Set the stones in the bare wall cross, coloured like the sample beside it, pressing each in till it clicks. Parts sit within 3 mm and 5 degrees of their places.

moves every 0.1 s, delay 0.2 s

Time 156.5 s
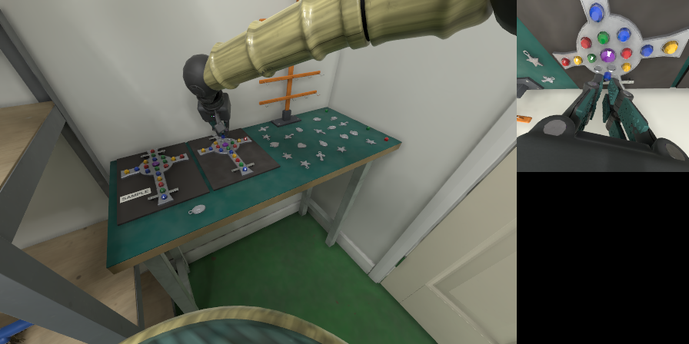C540 R470580402501583556400500501011e562493303

hold
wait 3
R500505501
R500510501
R500511501
R500508500
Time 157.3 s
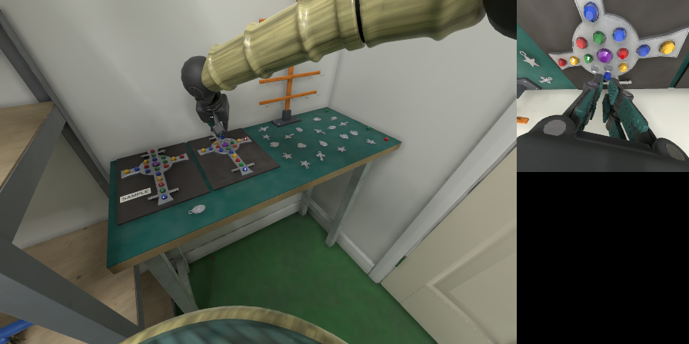C540 R469581402501583556400500501011e561493304

R500511500
R500514502
R500516502
hold
hold
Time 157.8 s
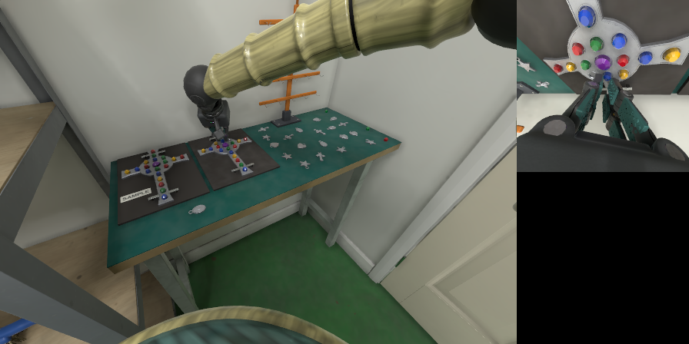C540 R469585403500583556400500501011e561495306

hold
R500506501
R500499500
R500497500
hold
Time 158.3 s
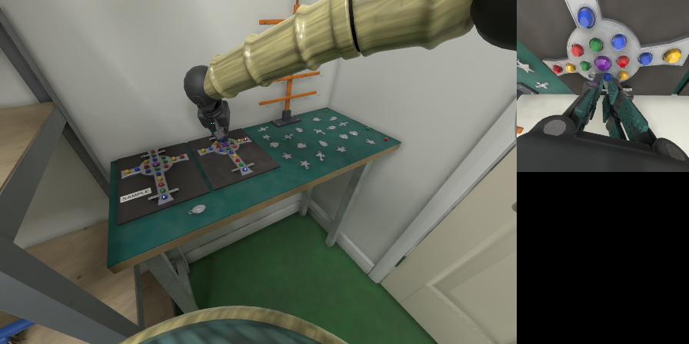C540 R469585403500583556400500501011e561495306

hold
R500497499500501500510
R500497499500501500508
R500498499500500500500
hold
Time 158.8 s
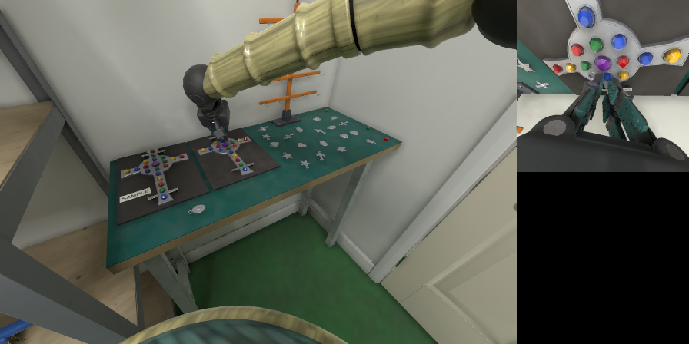C540 R469584402501583556400500501013e561494305

hold
hold
R501494500e500496496
R505488500
R521485500
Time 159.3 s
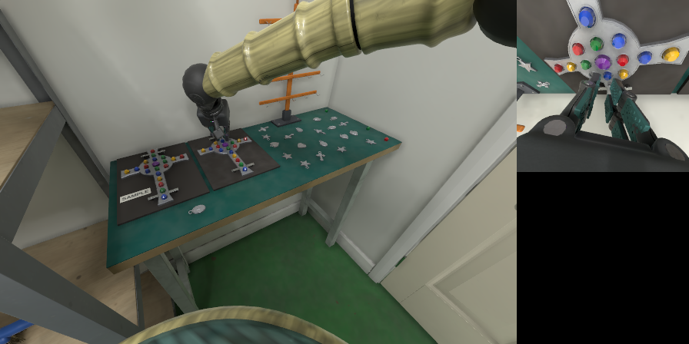C540 R469584402501583556400500501019e561494305

R538487502501500500500
R549490506
R552492509501500500500
R554495512e539501489
R555496514501500500500e537503490
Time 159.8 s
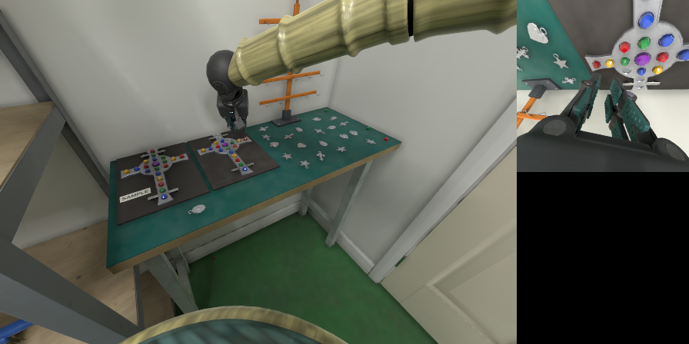C540 R486577404501582557400500501020e573491300

R554497516e536506492
R553499518501500500500
R552500519502500500500
R552499519
R552500520501501500500
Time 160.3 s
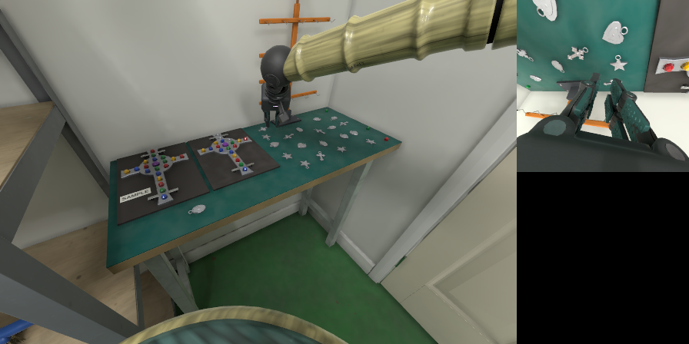C540 R515575413500581558400500501020e594494296

R552501521502501500500
R550502522
R550502523502500499500
R550503525
R549504526502500500500
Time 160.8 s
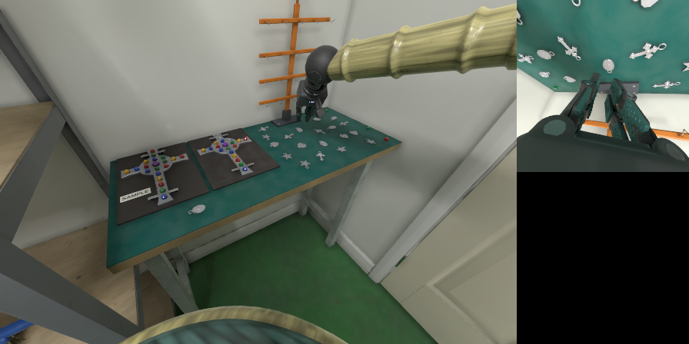C540 R543576424500580561400499502020e610502293

R548504528e515519504
R545505531502500500500
R540505535
R537507540502501499500
R527508546
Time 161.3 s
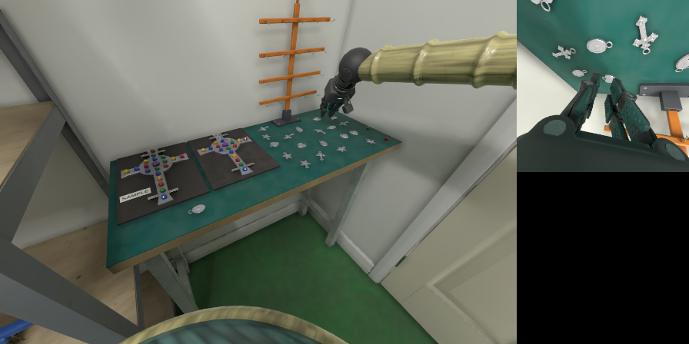C540 R569578440500578563400499501020e620513295

R515507549502500500500
R505506545502500500500
R499504537
R494501526502500499500
R494501517
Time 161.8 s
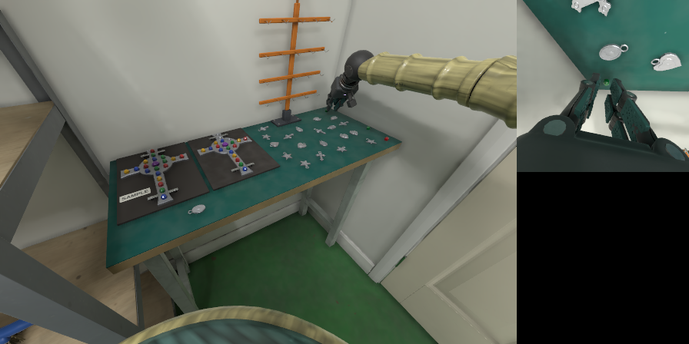C540 R580582464500577564400499501020e614530310

R496500508502501500500
hold
R499499499501500500500
hold
hold
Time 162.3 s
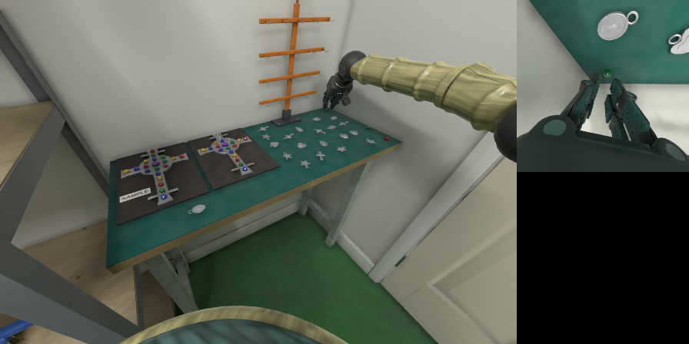C540 R578582470501576565400500502020e607535316

hold
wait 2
R500504503
R500508506
R499510507
R499507505
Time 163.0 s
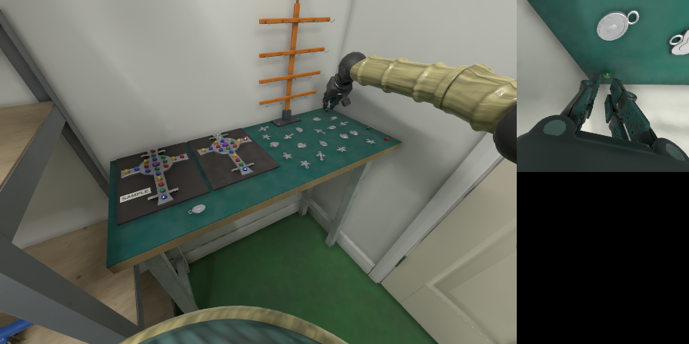C540 R578584471501575566400500502020e608536316

R499505503
R500505503
hold
hold
R500499501
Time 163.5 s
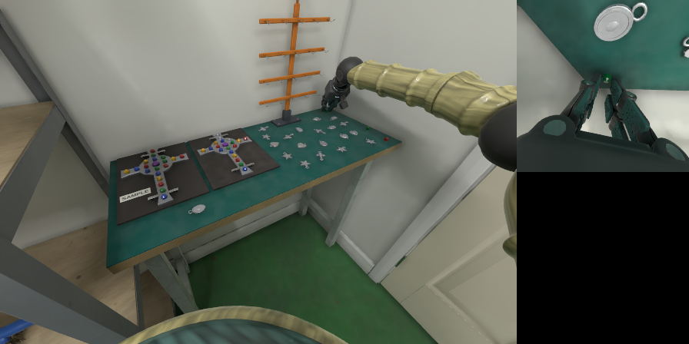C540 R578587473501575566400500502019e606539318

R500496500
R500496500
hold
hold
hold
R500499500500500500480
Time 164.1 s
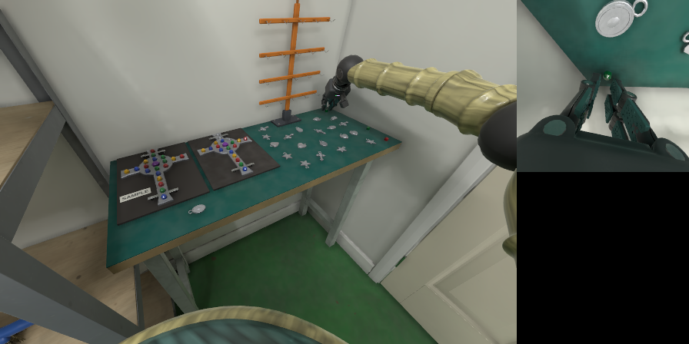C540 R578586473501575566400500502020e605539318

hold
hold
hold
hold
hold
